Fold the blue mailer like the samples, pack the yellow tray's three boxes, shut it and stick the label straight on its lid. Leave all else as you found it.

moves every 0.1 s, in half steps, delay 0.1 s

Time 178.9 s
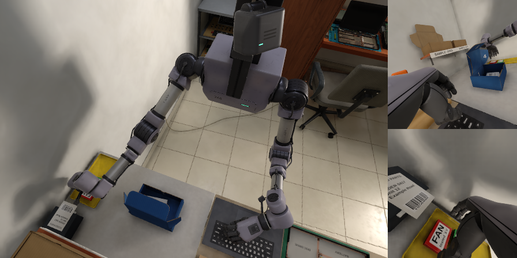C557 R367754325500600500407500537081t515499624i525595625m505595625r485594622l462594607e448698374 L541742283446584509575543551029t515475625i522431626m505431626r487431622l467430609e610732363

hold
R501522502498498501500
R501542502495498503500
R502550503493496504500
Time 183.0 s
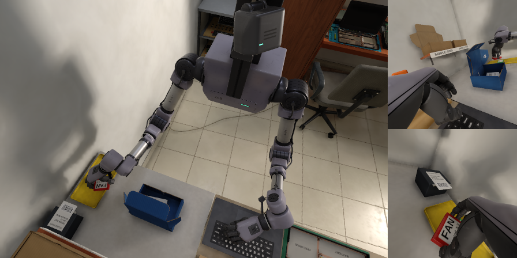C557 R389753332499600493402498480067t515507624i524589625m505589625r486588622l464583609e457725408 L541742283446584510575543551029t515475625i522431626m505431626r487431622l467430609e610732363

R557488516502460499500
R558486518502460499500
R557486516502462499500
R559488515503462501500
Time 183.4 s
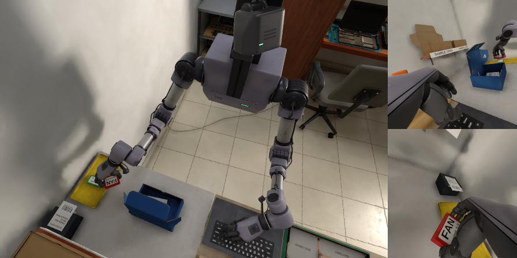C557 R401750336500600494412497453067t515507624i524589625m505589625r486588622l464583609e460729419 L541742283446584510575543551029t515475625i522431626m505431626r487431622l467430609e610732363

R558488514503460501500
R560488510502460499500
R562490500502460499500
R570492486502460499500
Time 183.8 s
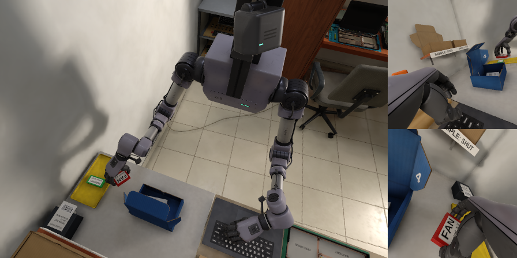C557 R414748339500600496428498430067t515507624i524589625m505589625r486588622l464583609e462730428 L541742283446584509575543551029t515475625i522431626m505431626r487431622l467430609e610732363

R576496472502462499500
R579498461503462501500
R580498455503460501500
R579498453503462501500
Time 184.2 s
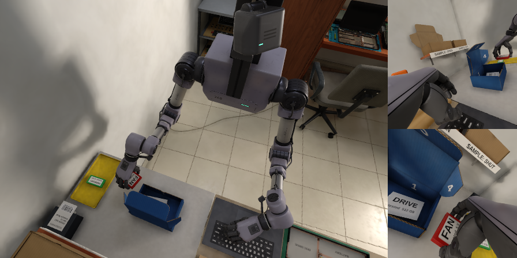C557 R429747335500600498451499413067t515507624i524589625m505589625r486588622l464583609e472734423 L541742283446584509575543551029t515475625i522431626m505431626r487431622l467430609e610732363

R578500452502462499500
R577502450502466499500
R560504448500476500500
R548506443500486500500
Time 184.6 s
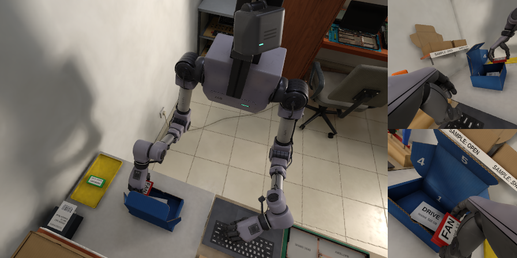C557 R446747325500600500476500403067t515507624i524589625m505589625r486588622l464583609e486735411 L541742283446584509575543551029t515475625i522431626m505431626r487431622l467430609e610732363

R536508441
R530508442
R519506464
R507502487
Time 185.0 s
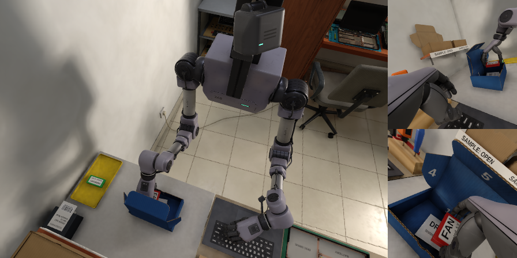C557 R454748313500600500482500402067t515507624i524589625m505589625r486588622l464583609e497732399 L541742283446584509575543551029t515475625i522431626m505431626r487431622l467430609e610732363

R500500500
hold
R500502500
R497518495
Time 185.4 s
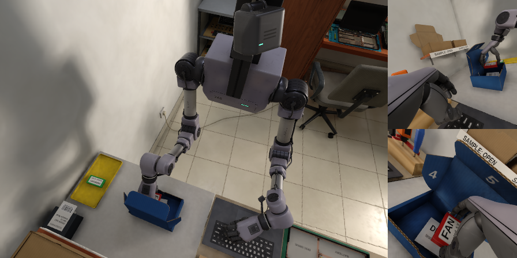C557 R455748311500600500482500402067t515507624i524589625m505589625r486588622l464583609e498731397 L541742283446584509575543551029t515475625i522431626m505431626r487431622l467430609e610732363

R494534490
R495546491
R497550495
R500550500
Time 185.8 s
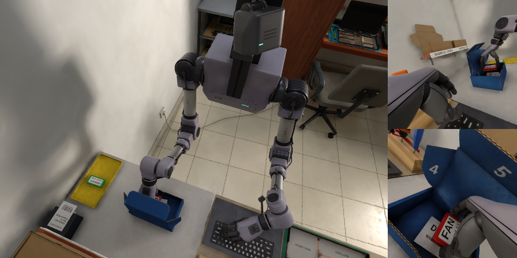C557 R455754310500600500482500402067t515507624i524589625m505589625r486588622l464583609e497732398 L541742283446584509575543551029t515475625i522431626m505431626r487431622l467430609e610732363

R500544500
R500534500
R500522500
R500510500
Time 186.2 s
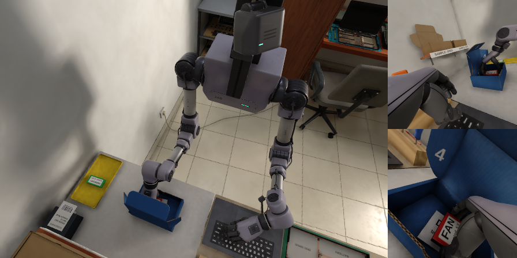C557 R455764310500600500482500402067t515507624i524589625m505589625r486588622l464583609e497733401 L541742283446584509575543551029t515475625i522431626m505431626r487431622l467430609e610732363

hold
hold
Rt501506500i500496500m500498499r500499500
Rt501500500i500500501m500499500r500500501
Rt500499500i500501500m500501500r500501500l500501500
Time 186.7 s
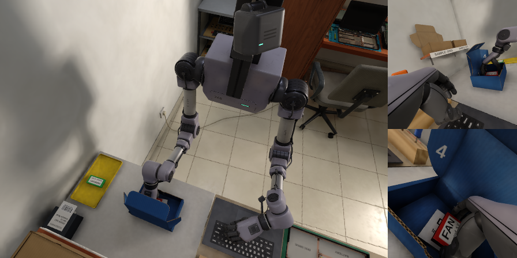C557 R454765310500600500482500402067t514506624i524589625m505589625r486588622l464583609e497733402 L541742283446584509575543551029t515475625i522431626m505431626r487431622l467430609e610732363

Rr500501500
Rt499500500i500501500m500502500r500501499l500502500
Rt500499500i500501500r500502500l500502500
Rt500495500i500505500m500505500r500505500l499505500
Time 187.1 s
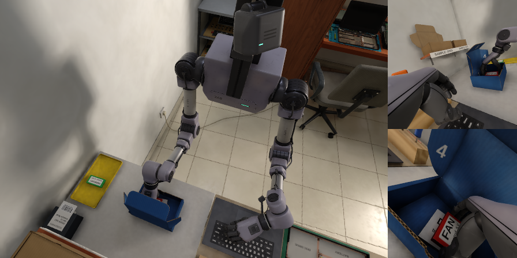C557 R455765310500600500482500402071t514504624i524590625m505590625r485589622l464584609e497733402 L541742283446584509575543551029t515475625i522431626m505431626r487431622l467430609e610732363

Ri500504500m500504500
Ri500502500m500502500l499504499
Rt500499500i500499500l499504499
hold
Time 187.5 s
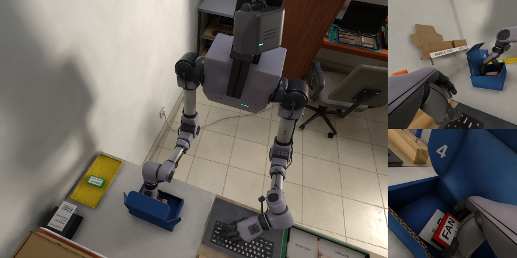C557 R455765310500600500482500402080t514500624i525595625m505594625r485594622l463589609e497733402 L541742283446584509575543551029t515475625i522431626m505431626r487431622l467430609e610732363

hold
R501484502
R501454502
R501430502
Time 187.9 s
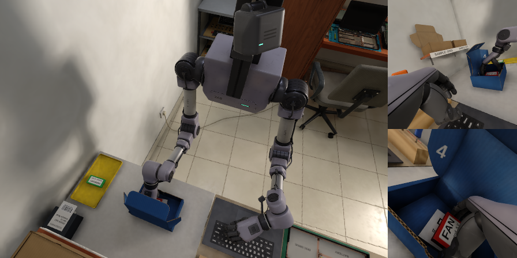C557 R455764310500600500482500402079t514500624i525593625m505594625r485594622l462593608e497733401 L541742283446584509575543551029t515475625i522431626m505431626r487431622l467430609e610732363

R501422502
R502442503
R501468502
hold
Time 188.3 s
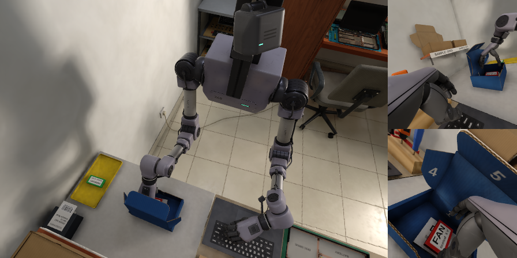C557 R455750310500600499481499402079t514500624i525593625m505594625r485594622l462593608e497731397 L541742283446584509575543551029t515475625i522431626m505431626r487431622l467430609e610732363

hold
hold
R487494542t501505500i500496500m500497500r500498500l500499500
R471488583t501509500i499493500m500493500r501494500l501496501
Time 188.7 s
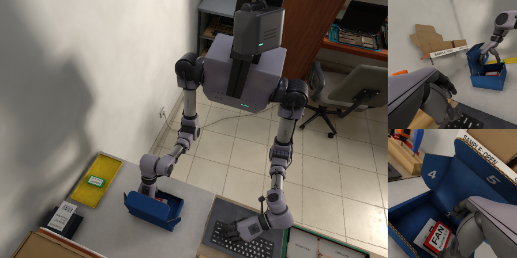C557 R455749311500600500482500402079t514500624i525593625m505594625r485594622l462593608e497731397 L541742283446584509575543551029t515475625i522431626m505431626r487431622l467430609e610732363

R450488599t500506500i499490500m500490500r501491500l501493502
R434492583500502500500t500506500i499495500m500495500r501490500l502491501
R418494562t500506500i500495500m500495500r500496500
R406498553502504499500t500504500i500499500m500499500r500497500
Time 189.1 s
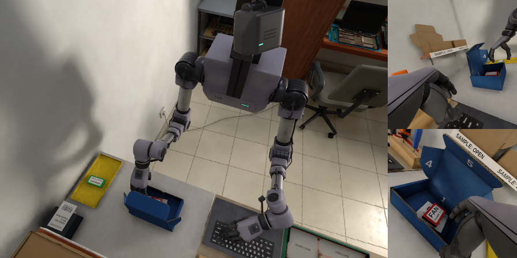C557 R444747329500600499481499402062t515508624i524584625m505585625r486584622l464583610e484735413 L541742283446584510575543551029t515475625i522431626m505431626r487431622l467430609e610732363

R399500549t500508500i500496500m500498500
R399500545500504500500t500501500i500499500m500498500
R396500535500504500500t500503500i500497500
R394502523500506500500t500498500i500501500
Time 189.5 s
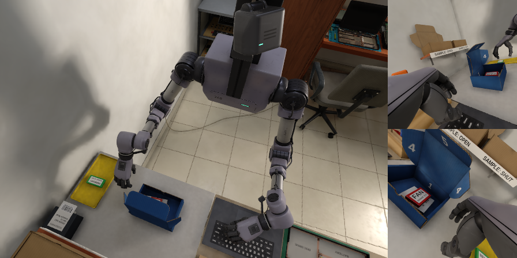C557 R423747338500600500478500402053t515514624i524581625m505583625r486582622l465582609e456727432 L541742283446584509575543551029t515475625i522431626m505431626r487431622l467430609e610732363

R390504509498508501500i500501500
R392506499498508501500i500501500
R390506492498508501500
R391506490500508500500
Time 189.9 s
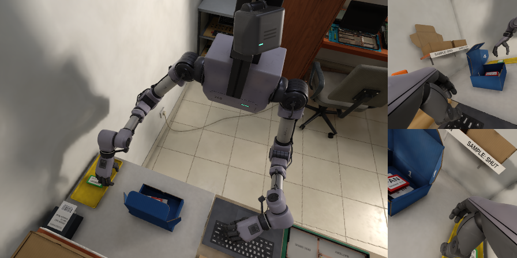C557 R401748339501600500474500404054t515513624i524582625m505582625r486582622l465582609e440716436 L541742283446584509575543551029t515475625i522431626m505431626r487431622l467430609e610732363

R396510494501506502500
R404516501501504502500
R417526512499504503500
R431532520
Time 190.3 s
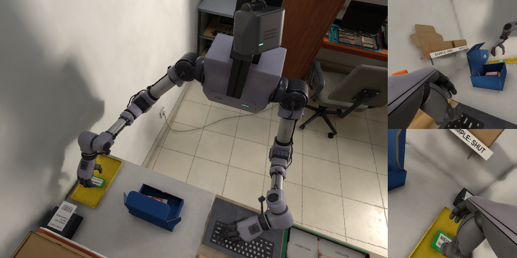C557 R379750338501600500470500405054t515512624i524582625m505582625r486582622l465582609e433711428 L541742283446584509575543551029t515475625i522431626m505431626r487431622l467430609e610732363

R460524515
hold
hold
R502502499
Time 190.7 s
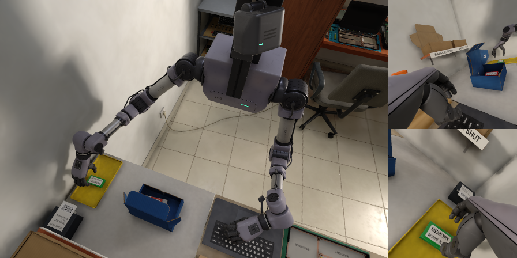C557 R372754341500600500469500405054t515512624i524582625m505582625r486582622l465582609e432709425 L541742283446584509575543551029t515475625i522431626m505431626r487431622l467430609e610732363

hold
R500504500
R502520499500498500500
R502538499
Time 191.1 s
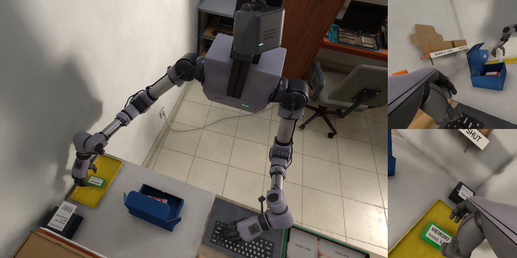C557 R372755341500600500469500405054t515512624i524582625m505582625r486582622l465582609e432709425 L541742283446584509575543551029t515475625i522431626m505431626r487431622l467430609e610732363

R502546499
R500542500
R500534500
R500526500
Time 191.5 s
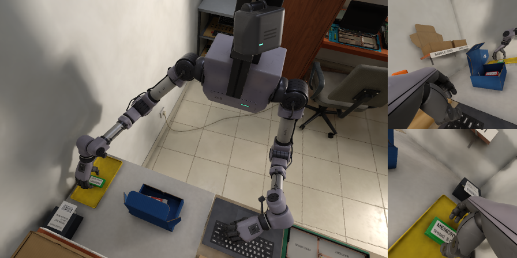C557 R372763341500600500470500405054t515512624i524582625m505582625r486582622l465582609e434711422 L541742283446584509575543551029t515475625i522431626m505431626r487431622l467430609e610732363

R500524500
R500522500
R500514500
hold
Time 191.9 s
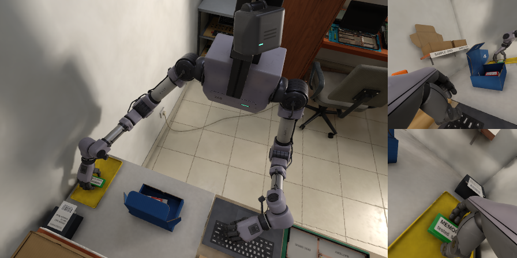C557 R372768341500600500470500405054t515512624i524582625m505582625r486582622l465582609e436712421 L541742283446584509575543551029t515475625i522431626m505431626r487431622l467430609e610732363

hold
Rt500502500i500498500m500498500r500498500l501497500
Rt500505500i500495500m500495500r500495500l501494500
Rm500495500l501494500
Rt500504500i500495500m500495500r500495499l501494500
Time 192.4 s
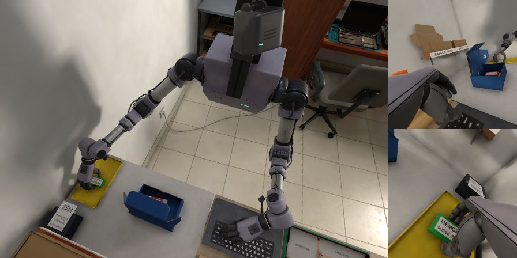C557 R372768341500600500470500405049t515515624i523579625m505579625r486579622l466578609e436713420 L541742283446584509575543551029t515475625i522431626m505431626r487431622l467430609e610732363

Rt500504500i500495500m500495500r501494499l501494500
Rt500499500i500495500m500495500l501495500
Rt500501500i500499500m500500499r500495500l500498500
Rt500507499i500499499m500500499r500501500
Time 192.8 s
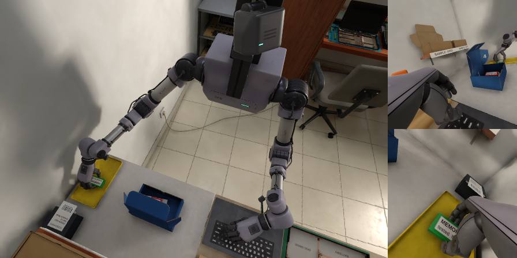C557 R372768341500600500470500405044t515515624i523574625m505574626r487574621l467571609e436713420 L541742283446584509575543551029t515475625i522431626m505431626r487431622l467430609e610732363

Rt501513498i500498499r500501500
Rt501513498i500496499m500498500r500499500
Ri500494500m500496500r500499500l500499500
Rt500510499r500498500
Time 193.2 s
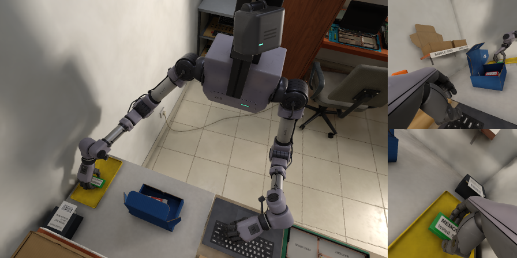C557 R372768341500600500470500405042t515519624i523575625m505575625r487575622l467571609e436713420 L541742283446584509575543551029t515475625i522431626m505431626r487431622l467430609e610732363

Ri499493499
Rm500496499
hold
R500498500
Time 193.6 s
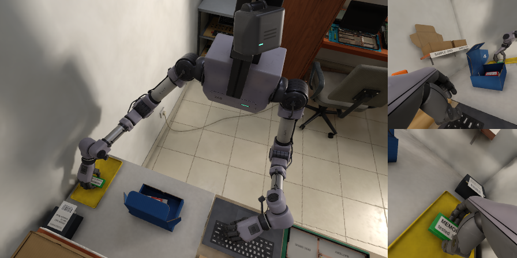C557 R372768341500600500470500405041t515518624i523574625m505574625r487574622l467570609e436713420 L541742283446584509575543551029t515475625i522431626m505431626r487431622l467430609e610732363

R500490500
R501476502
R504456503
R514444501500498500500
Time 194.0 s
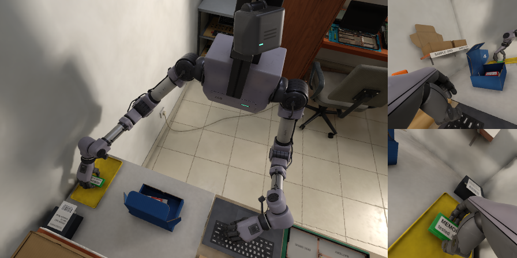C557 R373765341500600500470500405041t515518624i523574625m505574625r487574622l467570609e435712422 L541742283446584509575543551029t515475625i522431626m505431626r487431622l467430609e610732363

R545448498
R580460499500496500500
R603470500501494497500
R607474500501494497500
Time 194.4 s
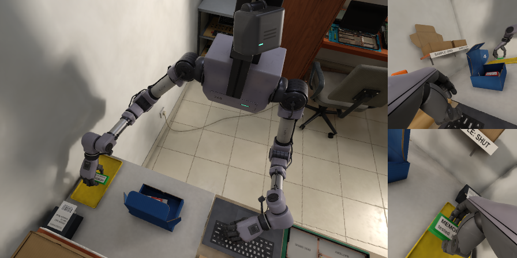C557 R384755341499600500472500404041t515518624i523574625m505574625r487574622l467570609e435712430 L541742283446584509575543551029t515475625i522431626m505431626r487431622l467430609e610732363

R606472498499494498500
R608472497500494500500
R609474494500494500500
R607480486501494497500
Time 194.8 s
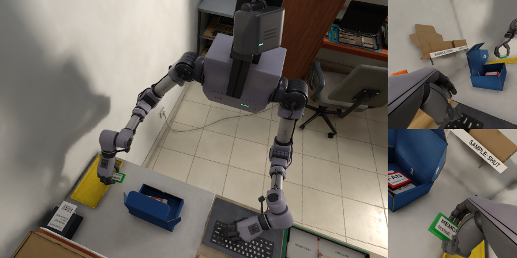C557 R406749341499600500476500403041t515518624i523574625m505574625r487574622l467570609e440716438 L541742283446584510575543551029t515475625i522431626m505431626r487431622l467430609e610732363

R607486475501494497500t501512498i500495499
R602490461
R599494452500496500500
R598498445
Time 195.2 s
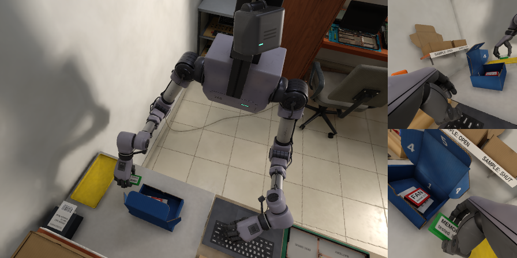C557 R428746335500600500479500402041t515518624i523574625m505574625r487574622l467570609e456728431 L541742283446584509575543551029t515475625i522431626m505431626r487431622l467430609e610732363

R596500442502496499500
R589502441502496499500
R570504440
R553508439
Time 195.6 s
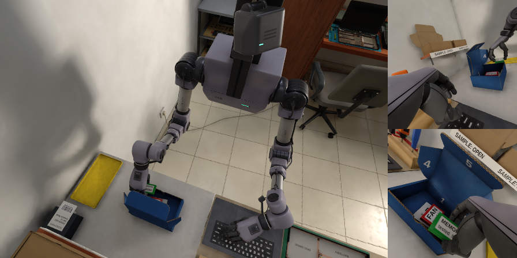C557 R447747324500600500481500402041t515518624i523574625m505574625r487574622l467570609e483734411 L541742283446584509575543551029t515475625i522431626m505431626r487431622l467430609e610732363

R537510436
R529508441
R517504461
hold
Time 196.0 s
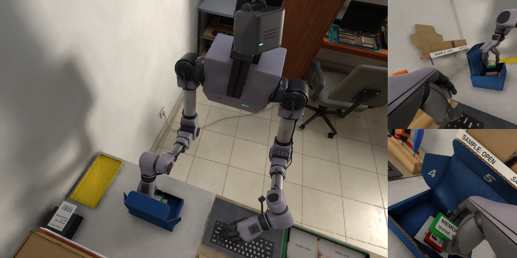C557 R455748311500600501481501402041t515518624i523574625m505574625r487574622l467570609e497731398 L541742283446584509575543551029t515475625i522431626m505431626r487431622l467430609e610732363

hold
hold
hold
hold
R496520493
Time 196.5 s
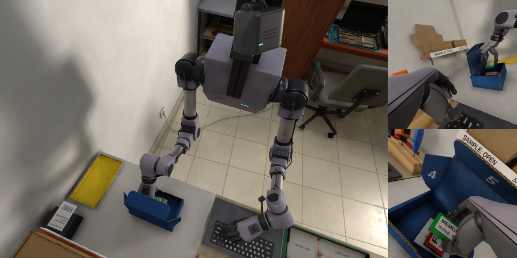C557 R455748311500600500481500402041t515518624i523574625m505574625r487574622l467570609e498731397 L541742283446584509575543551029t515475625i522431626m505431626r487431622l467430609e610732363

R495540487
R497552490
R498550497
R500542500
